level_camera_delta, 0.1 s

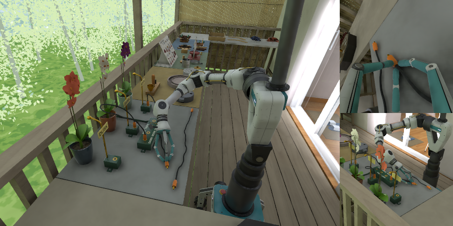R 10 743 713, 13 60 -79, -10 80 59, 12, tips 0 -14 200, 11 5 200, -11 5 200. Base. Camera 757, 2 54 84, 100 -4 0

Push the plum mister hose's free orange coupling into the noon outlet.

R500503500500500500488t500507499i495498500m505498500 B500500500
